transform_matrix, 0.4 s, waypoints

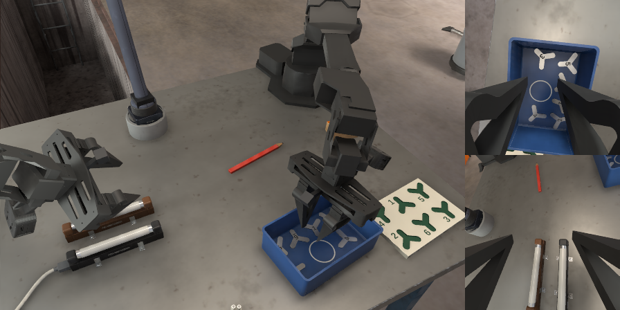R 313 -142 168, -24 68 -70, 96 4 -29, 66. L 512 100 102, 6 -19 -98, -100 -7 -4, 33. Camera 740 -198 598, -62 38 -69, 52 85 0
right matrix: 0.171 0.956 -0.237 0.313 0.737 0.036 0.675 -0.142 0.654 -0.290 -0.698 0.168; gripper: 0.066
left matrix: 0.063 -0.996 0.058 0.512 -0.979 -0.073 -0.190 0.100 0.194 -0.044 -0.980 0.102; gripper: 0.033

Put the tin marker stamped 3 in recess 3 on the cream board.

right matrix: 0.171 0.956 -0.237 0.313 0.737 0.035 0.675 -0.142 0.654 -0.290 -0.699 0.168
left matrix: 0.032 -0.997 0.076 0.523 -0.982 -0.045 -0.182 0.091 0.185 -0.069 -0.980 0.095; gripper: 0.030
